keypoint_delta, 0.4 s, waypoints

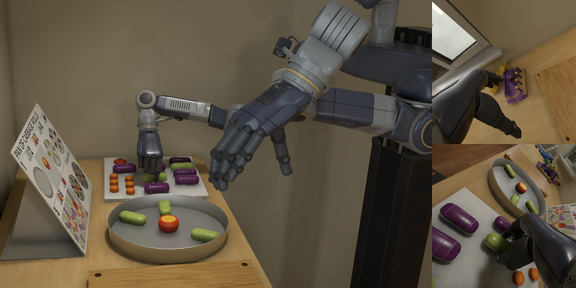R -155 635 1522, 0 100 0, 25 0 -97, 14, tips 15 26 124, 15 65 125, 6 44 70, -10 40 62, -21 40 56. L 69 288 725, 0 100 0, 91 0 42, 96, tips 15 12 123, 21 -106 124, 4 -106 125, -13 -107 122, -28 -104 102. Base. Camera 675, 2 32 95, 100 -5 0

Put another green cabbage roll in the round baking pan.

R505448478504501488494501514t501510497i501491498m500500496r500501496l500500497 L501500499499501501499500501 B500500500
